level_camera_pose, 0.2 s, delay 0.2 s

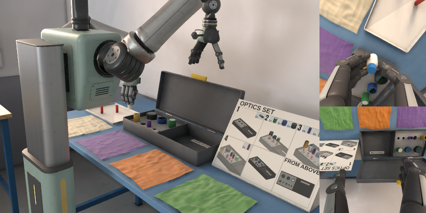R 205 238 1380, 0 100 0, -69 0 72, 126, tips 0 -75 145, 23 74 147, 0 74 147, -23 74 147. L -144 505 1697, -3 100 -3, 45 4 89, 22, tips 0 19 145, 23 -14 145, 0 -20 147, -23 -16 145. Base. Camera 647, 1 30 95, 100 -2 0
R551559595500600500431500572126t500500500i500500500m500500500r500500500 L464626674497600497545504589022t500500500i500500500m500500500r500500500 B500500500

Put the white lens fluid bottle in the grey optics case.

L477626657497600496567505574007t500496499i500500499m500508498
